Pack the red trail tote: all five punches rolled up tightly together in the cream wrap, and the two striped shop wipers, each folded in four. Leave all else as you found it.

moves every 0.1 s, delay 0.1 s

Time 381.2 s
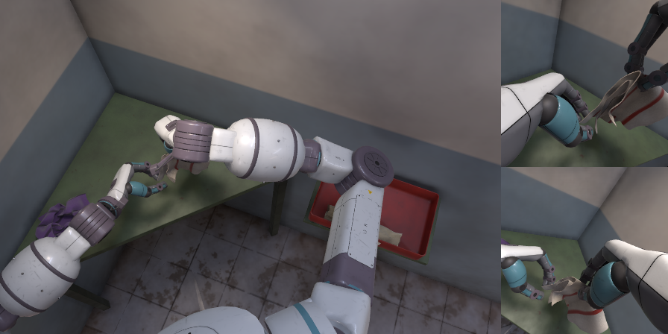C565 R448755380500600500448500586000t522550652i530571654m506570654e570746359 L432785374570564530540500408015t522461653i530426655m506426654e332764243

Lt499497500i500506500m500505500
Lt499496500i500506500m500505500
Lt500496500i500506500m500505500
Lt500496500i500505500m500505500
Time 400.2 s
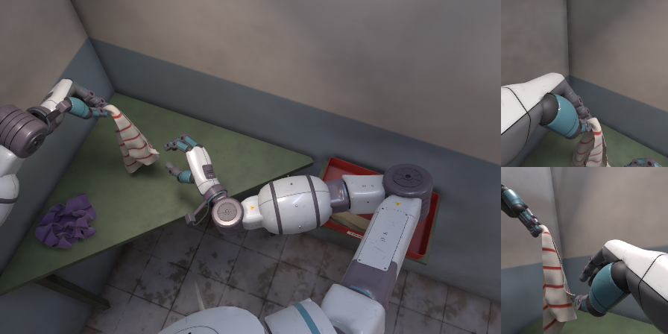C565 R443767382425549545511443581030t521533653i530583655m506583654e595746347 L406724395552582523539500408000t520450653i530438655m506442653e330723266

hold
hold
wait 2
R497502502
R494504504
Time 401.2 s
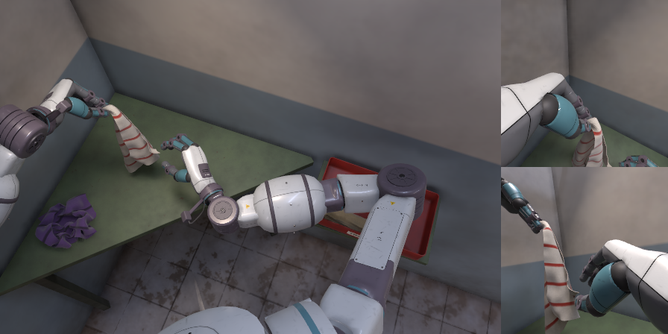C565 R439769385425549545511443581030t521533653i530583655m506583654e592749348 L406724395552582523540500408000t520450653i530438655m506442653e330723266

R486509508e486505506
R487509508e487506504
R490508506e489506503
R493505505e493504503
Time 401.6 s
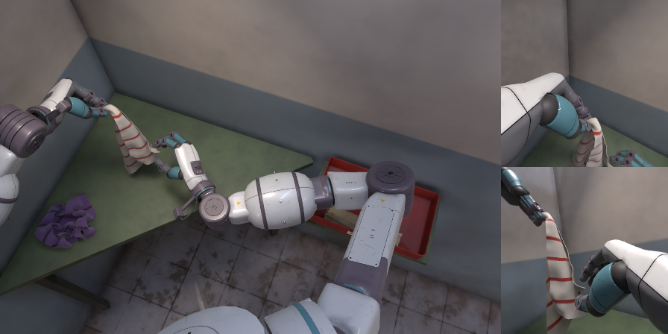C565 R434773388425549545511443581030t521533653i530583655m506583654e586751350 L406724395552582523540500408000t520450653i530438655m506442653e330723267

R496502503e496502502
Re498500501
hold
Rt500502500i500497500m500499500
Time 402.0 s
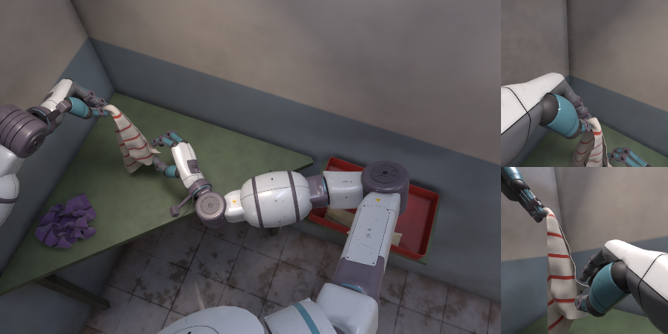C565 R432774390425549545511443581030t521533653i530583655m506583654e584752351 L406724395552582523540500408000t520450653i530438655m506442653e330723267

Rt500505500i500494500m500496500
Rt500505500i500494500
Rt500505500i500494500m500496501
Rt500504500i500494500m500496501
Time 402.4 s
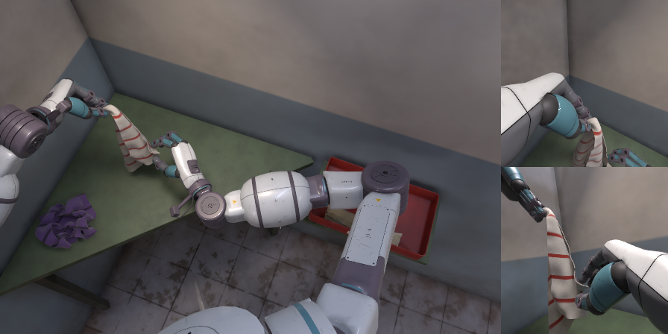C565 R432774389425549545511443581022t522537653i530578655m506580654e584752351 L406724395552582523539500408000t520450653i530438655m506442653e330723267

Rt500504500i500494500m500495500
Rt500504500i500493500m500494500
Rt500504500i500493500m500494500
Rt500504500i500494500m500494500
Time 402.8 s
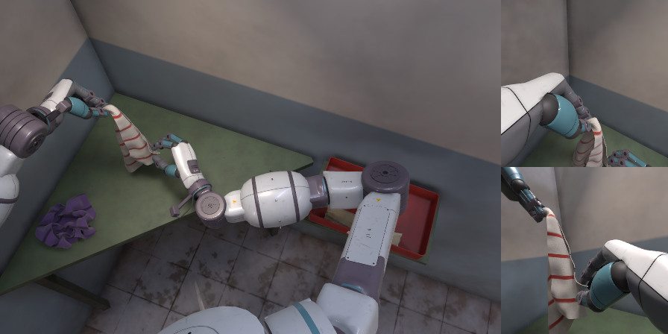C565 R432774389425549545511443581010t522542653i530571655m506574655e584752351 L406724395552582523539500408000t520450653i530438655m506442653e330723267

Rt500505500i500494499m500494499
Rt499505500i500494499m500494500
Rt499505500m500495500
Rt500506500m500495500
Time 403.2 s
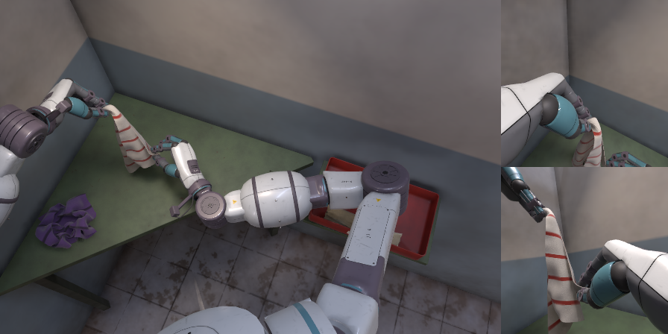C565 R432774389425549545511443581000t522546654i530565655m506567655e584752351 L406724395552582523539500408000t520450653i530438655m506442653e330723267

Rt500508500m500495500
Rt501508498i500493498m500498499
Rt502519493i499486495m500495497
Rt504529488i498480491m501491495
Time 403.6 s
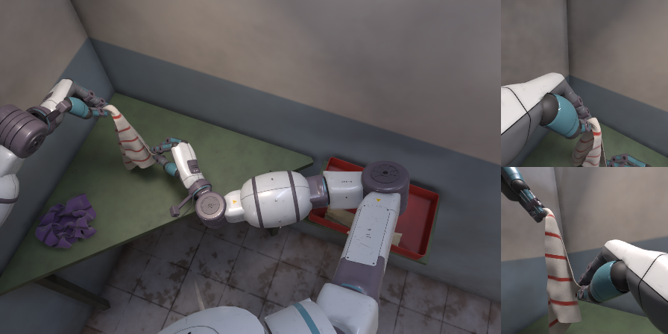C565 R432774389425549545511443581000t521548655i530564656m506561655e584752351 L406724395552582523539500408000t520450653i530438655m506442653e330723267

Rt504531487i498479491m501491496
hold
R500500499
hold
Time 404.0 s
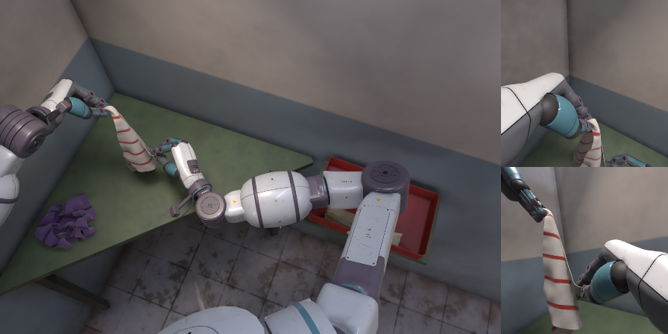C565 R432774389425549545511443581000t519552653i531561655m506560654e584752351 L406724395552582523539500408000t520450653i530438655m506442653e330723267

R500500499
hold
hold
hold
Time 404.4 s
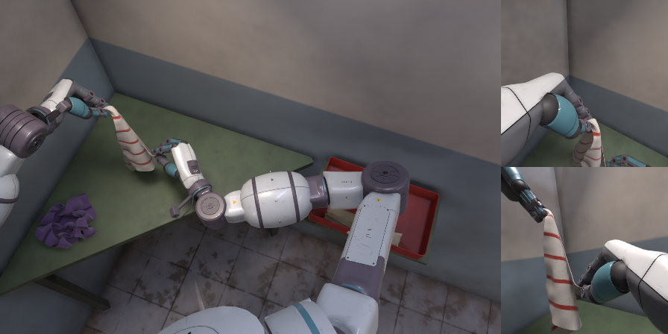C565 R432774389425549545511443581000t518552653i530562655m506560654e584752351 L406724395552582523539500408000t520450653i530438655m506442653e330723267

hold
hold
hold
hold
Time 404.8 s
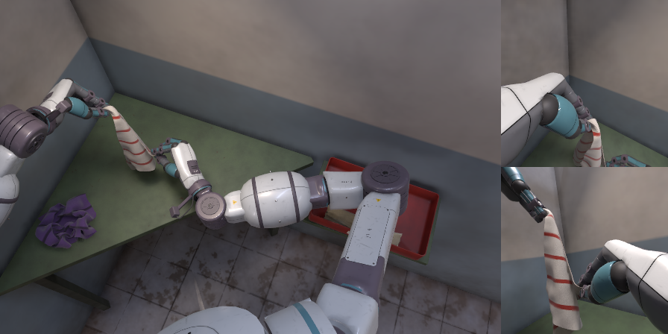C565 R432774389425549545511443581000t518552653i530562655m506560654e584752351 L406724395552582523539500408000t520450653i530438655m506442653e330723267

hold
hold
hold
hold
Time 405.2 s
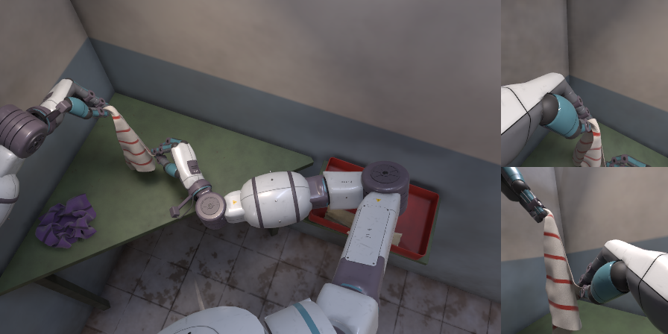C565 R432774389425549545511443581000t518552653i530562655m506560654e584752351 L406724395552582523539500408000t520450653i530438655m506442653e330723267

hold
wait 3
R502498500500499499500 L500502498
R504495501499498497500 L499503496500500502500
R506490502497498494500 L498505493499501504500
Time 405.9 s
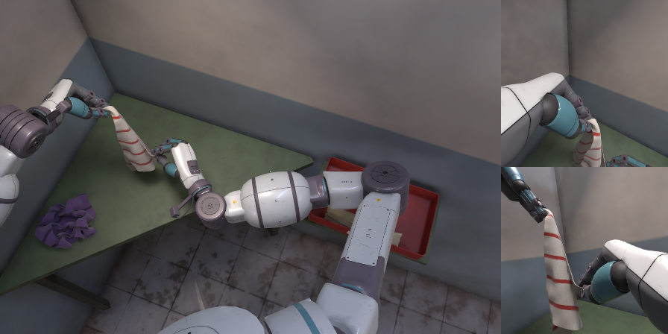C565 R432774389425550544510442581000t518552653i530562655m506560654e584751351 L406724395552582523539500408000t520450653i530438655m506442653e330723266

R507488502496497492500 L497507490499501505500
R509487502495496491500 L497509489499501505500
R509487502495496491500 L496509489499500505500
R509487503495497491500e510470502 L497507490499500505500
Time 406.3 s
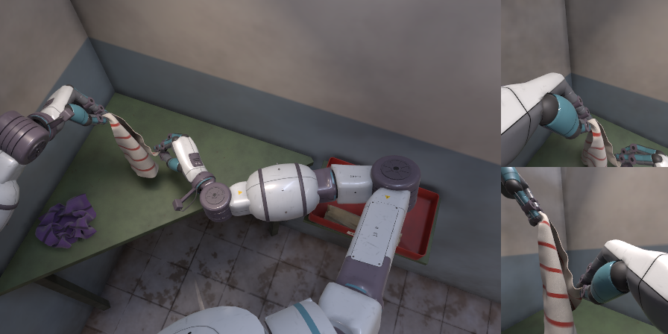C565 R435770390429559539501446584000t518552653i530562655m506560654e588744352 L405727391547585521539502408000t520450653i530438655m506442653e329723264

R508487503495496491500 L497507490499501505500
R508487503495496490500 L497508490498501505500
R508488502495496490500 L497510489498501505500
R508487502496496491500 L497508490499501505500
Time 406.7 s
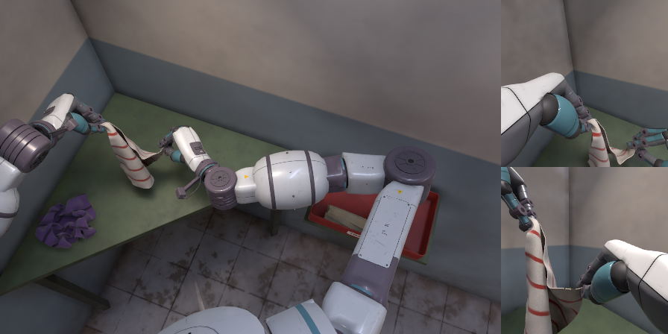C565 R439765391436570531490452587000t518553653i530562655m506560654e592732352 L403731387541589520538503407000t520450653i530438655m506442653e327722261

R508487503496496491500 L496508490499501505500
R508487503495497491500 L496508490499500505500
R508487503495497491500 L496508490499500505500
R507487503495496491500 L497508490499501505500
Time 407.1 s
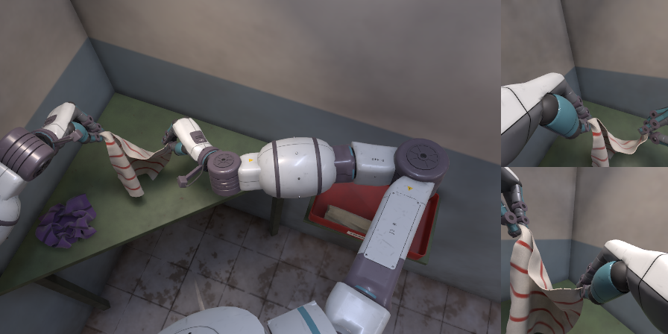C565 R442760391444579523480459589000t518553653i530562655m506560654e595723352 L401734382535592518537505407000t520450653i530438655m506442653e326722259

R507487503495496491500 L497508490498501506500
R508488503495496490500e502475500 L497509490498501506500
R509489504495497490500e501476500 L497509489499501505500
R508488504496497491500e500478500 L496508489499500505500
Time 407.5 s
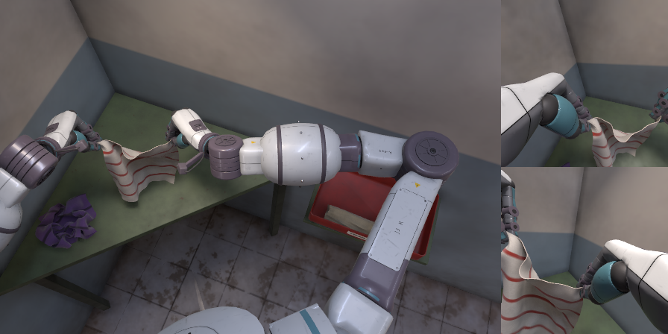C565 R446756392453587515470469590000t518553653i530562655m506560654e596714352 L400738378528595516535506407000t520450653i530438655m506442653e325722256

R507487503496496491500 L496508489499500505500
R507488503495496491500 L498508490499501505500
R507487503495496491500 L497508491499501505500
R507488502495497491500 L497509490498501505500e497496494
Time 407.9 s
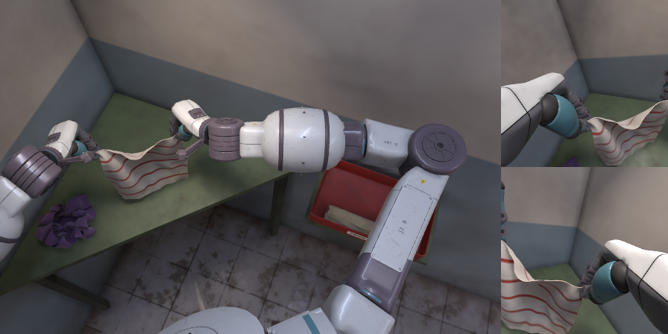C565 R450751393464593507462479590000t518553653i530562655m506560654e596706352 L398741374521597516534508406000t520450653i530438655m506442653e324722254

R507488502496497491500 L497509490498500505500
R506490502496497492500 L497506492499500504500
R504493502497498494500 L498504494500501503500
R502497501 L499502497
